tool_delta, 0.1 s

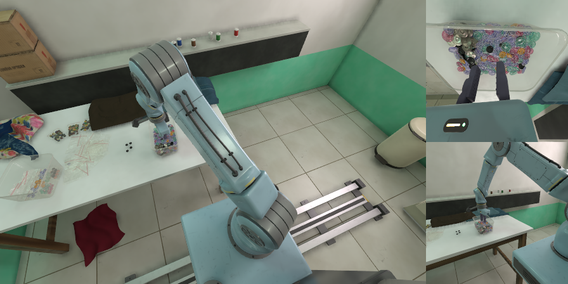R -234 645 516, -1 100 0, -51 0 86, 30. Camera 1337, 0 82 58, 100 0 0

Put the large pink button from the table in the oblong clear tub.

R501500458
